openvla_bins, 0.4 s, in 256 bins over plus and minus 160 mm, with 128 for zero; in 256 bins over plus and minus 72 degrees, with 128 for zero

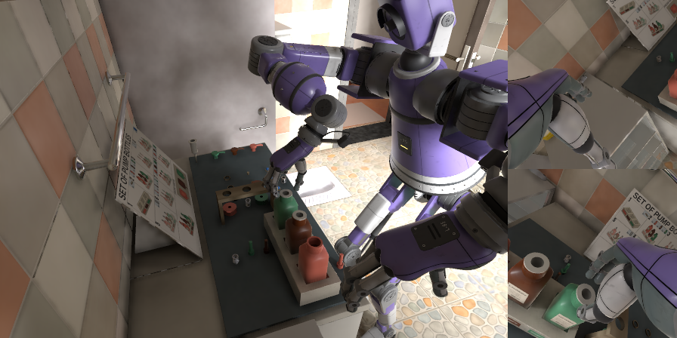R 83 52 794, 0 82 57, -95 18 -26, 44, tips 15 17 125, 24 76 126, 6 76 125, -10 41 62. L 187 159 408, 5 82 57, 100 0 -8, 96, tips 15 12 123, 21 -106 124, 4 -106 125, -13 -107 122. Base. Camera 1497, -5 -82 -57

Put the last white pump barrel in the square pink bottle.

104 97 140 129 135 132 120 127 129 127 128 128 128 128 128 128 128 128 129 128 128 128 128 128 128 255 128 128 128 128 128 128 128 128 128 128 128 128 128 128 128
